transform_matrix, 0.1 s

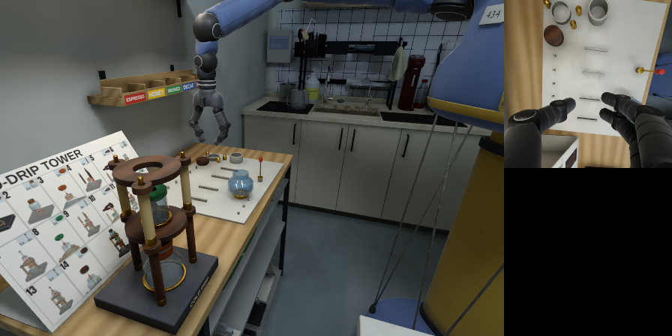R 804 -444 190, 0 0 -100, -87 50 0, 42, tips 0 -33 176, 15 32 178, -15 32 178. Base. Camera 873 518 492, -21 -89 -40, -97 23 1
matrix: -0.501 -0.865 -0.001 0.804 -0.865 0.501 -0.004 -0.444 0.004 -0.001 -1.000 0.190; gripper: 0.042; thumb: 0.000 -0.033 0.176; index: 0.015 0.032 0.178; middle: -0.015 0.032 0.178
base: 0.000 0.000 0.000

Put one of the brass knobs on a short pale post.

matrix: -0.502 -0.865 0.001 0.793 -0.865 0.502 -0.006 -0.495 0.005 -0.004 -1.000 0.170
